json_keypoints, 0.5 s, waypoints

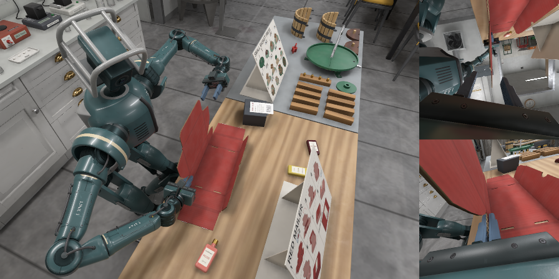R 327 -137 830, 13 93 -34, 99 -13 2, 3. L 344 183 995, -14 -97 -18, 90 -20 39, 53. Base. Camera 509 -668 1706, -12 65 -75, 98 19 0
{"right": {"points": [311.1, -248.6, 870.9, 315.4, -135.3, 830.1, 337.7, -138.2, 830.4]}, "left": {"points": [360.8, 299.4, 1016.9, 377.0, 175.3, 1009.2, 311.5, 189.8, 981.2]}, "base": [0.0, 0.0, 0.000]}

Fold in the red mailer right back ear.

{"right": {"points": [311.1, -248.7, 870.7, 316.8, -135.4, 830.1, 337.0, -138.2, 830.3]}, "left": {"points": [355.9, 301.3, 985.3, 352.1, 176.0, 989.5, 316.0, 196.2, 929.7]}, "base": [0.4, -0.1, 0.000]}
